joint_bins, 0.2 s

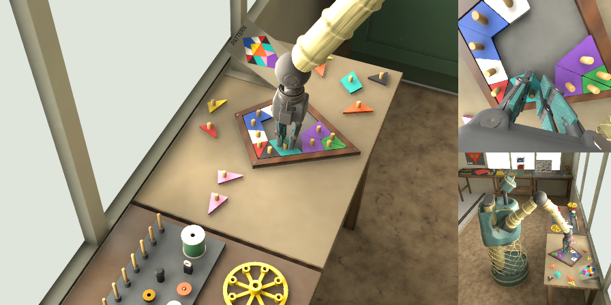R joints 146 20 -6 113 -24 -32 100, 661 -395 38, 1 1 -100, -99 10 -1, 18. Torso joints 479. Base. Camera 523 787 1281, 16 -65 -74, -97 -23 -2

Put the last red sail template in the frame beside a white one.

131 128 128 128 129 126 127 59 128 128 128 128
